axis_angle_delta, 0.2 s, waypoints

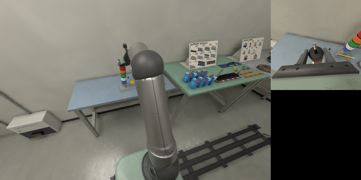R 743 41 1021, 72 26 -64, 34 -94 0, 53. Base. Camera 12 128 1395, 70 -20 -69, -27 -96 0

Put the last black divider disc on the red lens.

position: 0.0 0.0 0.0; gripper: 7.4
base: 0.0 0.0 0.0
